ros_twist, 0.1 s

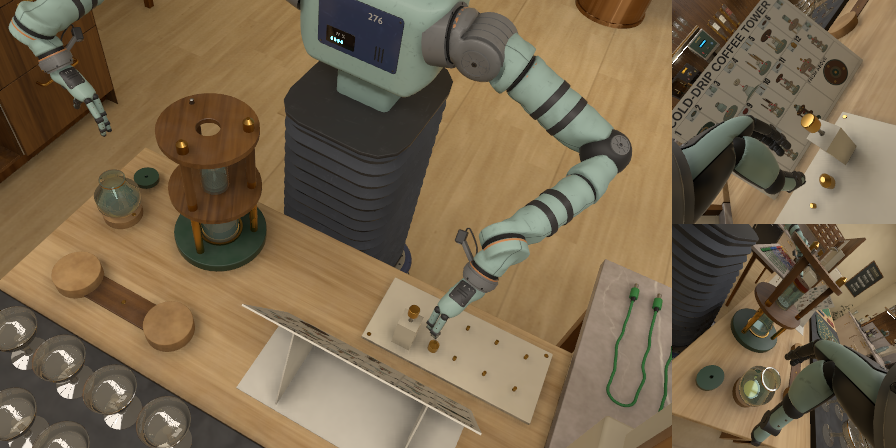R 433 -429 233, 0 0 -100, 21 98 0, 81, tips 9 -12 102, 18 91 103, 4 93 105. L 397 402 129, 0 -1 -100, -98 22 0, 34, tips 13 -16 104, 18 -62 105, 3 -63 105. Base. Camera 1004 438 1115, -56 -26 -79, -51 85 8

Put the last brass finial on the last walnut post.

right_twist: {linear: {x: 0.000, y: 0.000, z: 0.000}, angular: {x: 0.00, y: 0.00, z: 0.00}}
right_gripper: {position: 0.081}
right_thumb: {thumb_x: 0.000, thumb_y: 0.000, thumb_z: 0.000}
right_index: {index_x: 0.000, index_y: 0.000, index_z: 0.000}
right_middle: {middle_x: 0.000, middle_y: 0.000, middle_z: 0.000}
left_twist: {linear: {x: -0.020, y: 0.014, z: -0.209}, angular: {x: 0.00, y: 0.00, z: 0.00}}
left_gripper: {position: 0.034}
left_thumb: {thumb_x: 0.000, thumb_y: 0.000, thumb_z: 0.000}
left_index: {index_x: 0.000, index_y: 0.000, index_z: 0.000}
left_middle: {middle_x: 0.000, middle_y: 0.000, middle_z: 0.000}
cmd_vel: {linear: {x: 0.000, y: 0.000}, angular: {z: 0.00}}
